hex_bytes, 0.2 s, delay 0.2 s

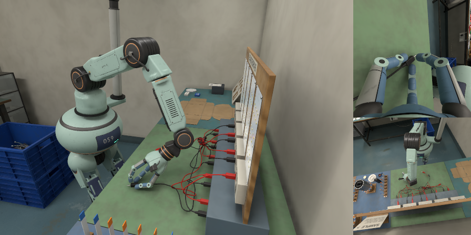R -162 533 604, -73 64 -22, -57 -40 72, 21, tips 0 -19 147, 16 9 147, -16 9 147. Base. Camera 556, 0 40 92, 100 1 0

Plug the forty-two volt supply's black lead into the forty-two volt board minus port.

7EF7F8816800800800EFF8008008007FA7F1802800800800800800800
